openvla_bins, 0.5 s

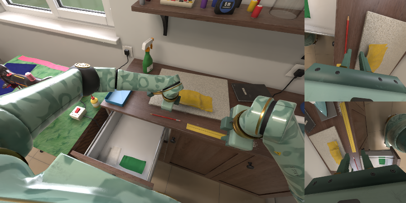R 248 102 461, 11 34 94, -30 91 -29, 35. L 85 22 694, 8 39 92, 32 -88 35, 24. Base. Head 20 52. Camera 1454, 0 -62 -79

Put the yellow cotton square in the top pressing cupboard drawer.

128 133 134 128 128 128 81 128 127 128 128 128 128 55 128 128 128 128 128
